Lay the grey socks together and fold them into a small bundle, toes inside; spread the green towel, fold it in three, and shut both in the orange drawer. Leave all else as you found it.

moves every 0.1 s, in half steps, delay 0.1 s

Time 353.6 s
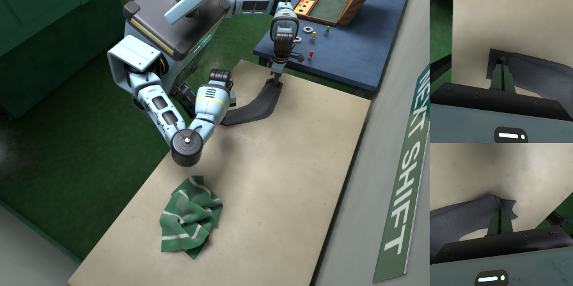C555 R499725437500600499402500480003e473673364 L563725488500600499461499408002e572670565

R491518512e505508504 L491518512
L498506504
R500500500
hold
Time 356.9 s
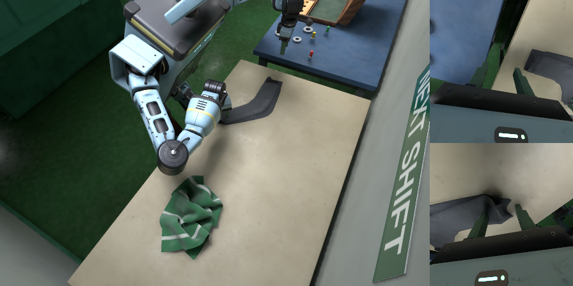C555 R496729441505598521402509481057e460680360 L575702520500600501462501408054e558658594

R529508506501500495460
R531506505500500496461
R526506506
R519508505
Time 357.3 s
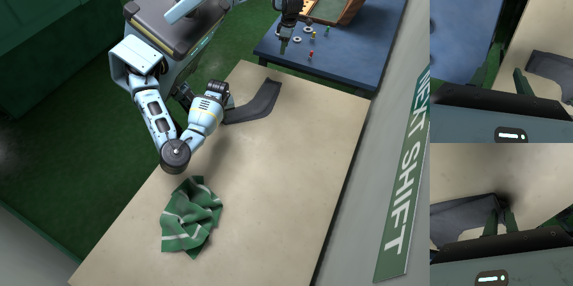C555 R500729442505598521402509481009e463680361 L574702520500600501462501407054e558658594

hold
R504508500
hold
hold
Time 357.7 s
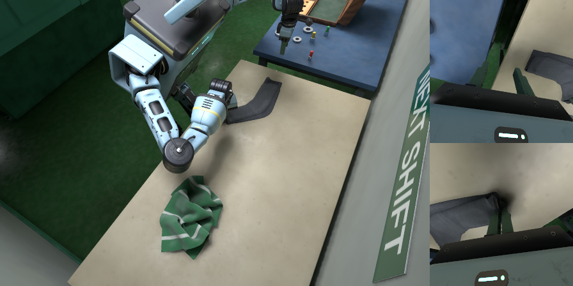C555 R503729442506598521402510481004e465681362 L574702520500600501462501408054e558658594

R515478510500492500500
R533448520497484499500
R548428530494478497500
R553426536491472496500e583446540
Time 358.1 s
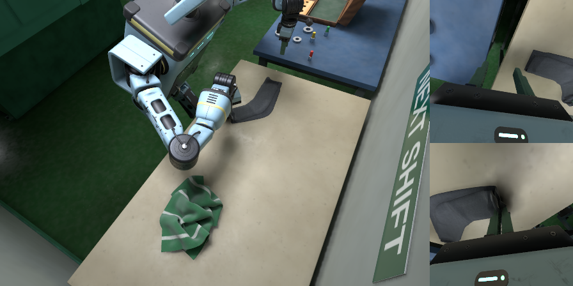C555 R507722445505598520404510473004e470678364 L575702520500600501462501408054e558658594

R564432544491466496500e587446554
R576444551491460496500e586452566
R585462555489454497500
R589478557487452498500
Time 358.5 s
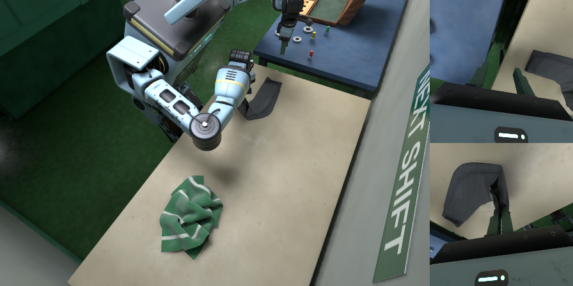C555 R522709455503599514415510448004e488667375 L575702520500600501462501408054e558658594

R590498559489452497500
R589518557489454497500
R581536552489458497500
R573548546491462496500
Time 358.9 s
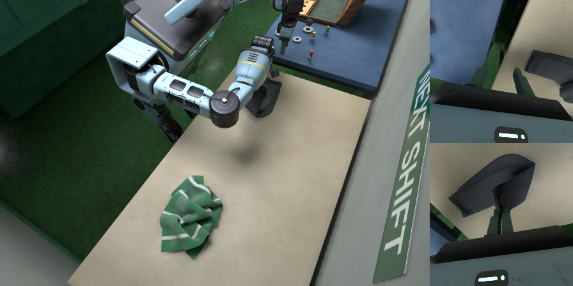C555 R541709467500600506438505422004e503663394 L575702520500600501462501408054e558658594

R558556536495468496500
R546558527497476495500e514514545
R537558520498482492500
R529552518498484492500
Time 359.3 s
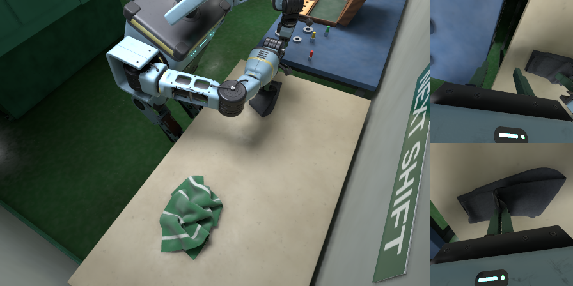C555 R553721475502600502456503410004e509666409 L575702520500600501462501408054e558658594

R518534511
hold
hold
R499502498
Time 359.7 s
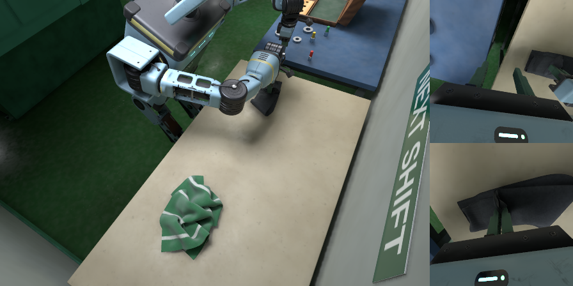C555 R556726477504600501461503408004e509668413 L575702520500600501462501408054e558658594

hold
hold
R500502500
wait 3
R501502502500500500540 L500500500500500500503
R501502506502500499540
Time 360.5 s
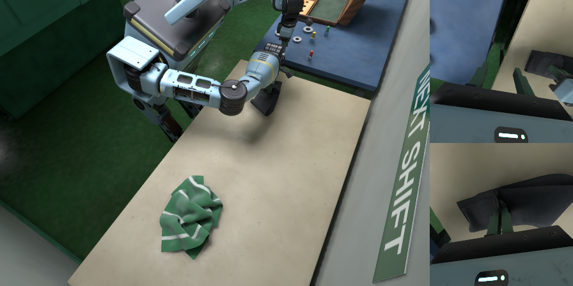C555 R556727477504600502461503408004e509669413 L575702520500600501462501408054e558658594

R504500511503498494533
R506492515504498486500
R505472513503500489500
R502452508503498494500
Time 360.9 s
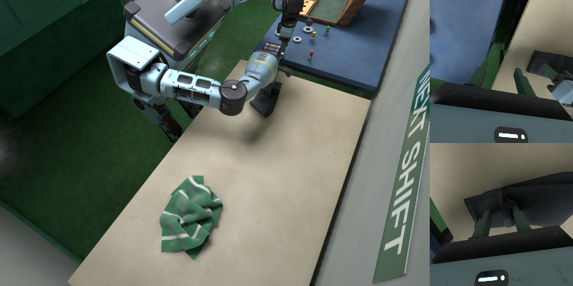C555 R557726479509600503462507408045e509669413 L575702520500600501462501408057e558658594

R494436485499488498500 L497500495
R481432455496478505500 L496500489
R470440427493466508500e482460441 L494500482
R463452408492456509500e471468426 L492500479
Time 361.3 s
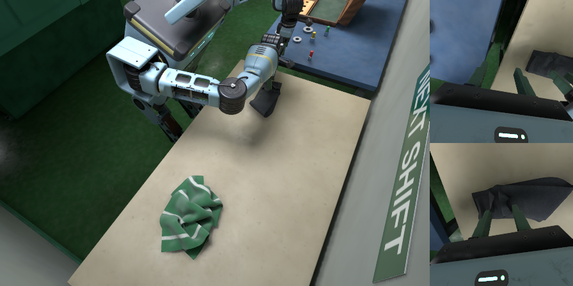C555 R555714476510599504470507405045e509663408 L574702519500600501462501407057e559658594

R459458401492452509500e467472422 L490500478
R456462401494450510500e458476420 L490502478
R450464402495448507500 L491506477498500501500
R442466404497448506500 L491510477496502500500
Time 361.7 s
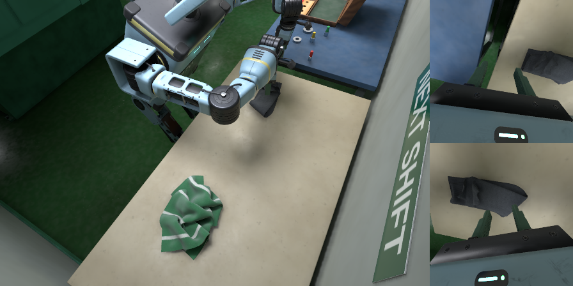C555 R547704455503600501503501400045e502656392 L572703514500600501462501407057e562658590

R434476406498450504500 L490518478
R429478409498450501500 L491518477496500500500
R427480410498448501500 L490520475495500503500
R427480410499448503500e413492430 L490520475495500503500
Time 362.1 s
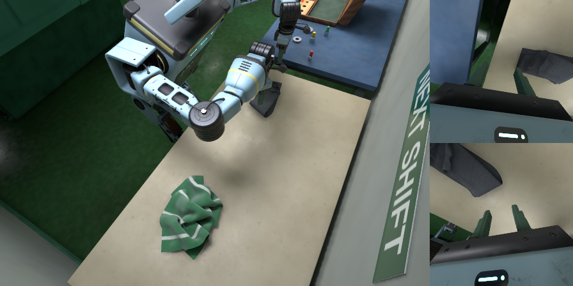C555 R533698435501600500540500408045e488655374 L570706509499600498461498408057e563660587

R427480410499450503500e408488438 L491520477
R427480410498450501500 L491520477496500500500
R427480410498450501500 L491518477494500501500
R427482410498448501500 L491520477494500501500
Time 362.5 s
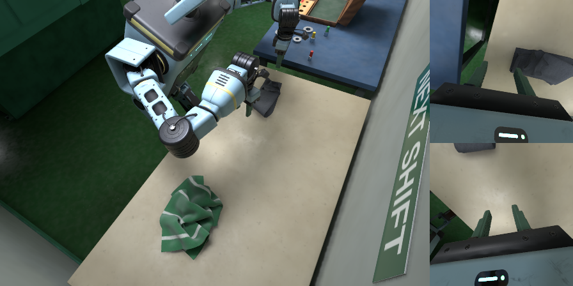C555 R518693416501600500571500430045e467653359 L568710504498600495461495408057e565662584

R428480412498448501500 L491520477495500503500
R427480410498450501500 L491520477495500503500
R427480410499450503500 L493518476
R431482417499452503500 L492518479496500500500
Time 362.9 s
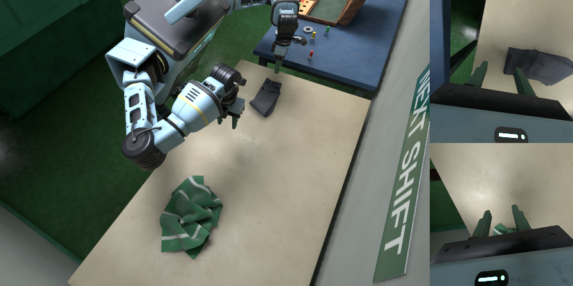C555 R503689397501600500592499462045e443654352 L567714499496599491462490408057e566665582

R458488451498470501500e435490499 L495512487
R486496483e478490501
Re500498500
hold
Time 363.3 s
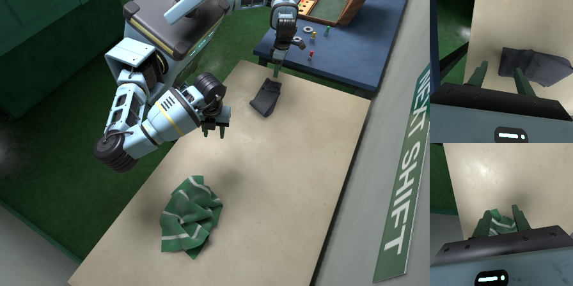C555 R493686386500600500599500483045e428653350 L565717496496599489462488408057e566666580

hold
R500498500500500500500
hold
hold
